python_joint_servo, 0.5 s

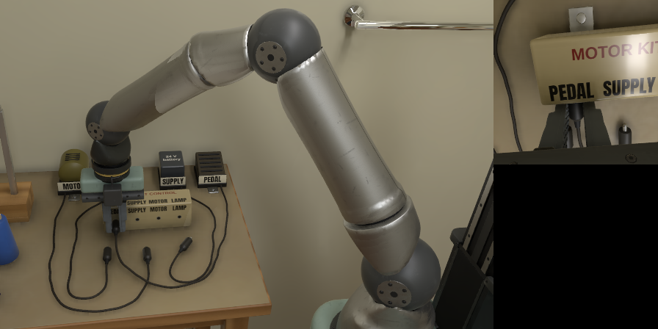R joints 34 31 -1 99 1 50 54, 472 -300 35, 0 1 -100, -100 -1 0, 14. Torso joints 404. Camera 425 536 701, -20 -82 -53, -98 19 8
arm.servo_j([0.596, 0.540, -0.018, 1.730, 0.018, 0.875, 0.936])
arm.gripper.move(0.014)
torso.move(0.404)

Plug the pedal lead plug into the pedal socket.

arm.servo_j([0.616, 0.560, -0.023, 1.699, 0.019, 0.885, 0.914])
arm.gripper.move(0.000)
